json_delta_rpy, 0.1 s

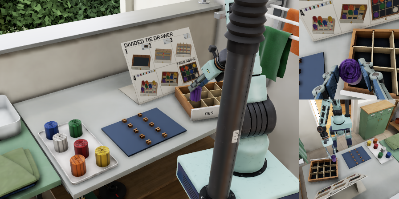R 540 -122 152, 59 19 -79, 30 -95 0, 45. Base. Camera -555 484 816, 81 -29 -51, -33 -94 1

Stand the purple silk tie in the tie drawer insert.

{"arm": {"position": {"x": 0.3, "y": -5.3, "z": -3.7}, "rotation": {"roll": 0.1, "pitch": 0.0, "yaw": -0.1}, "grip": 0.31}}
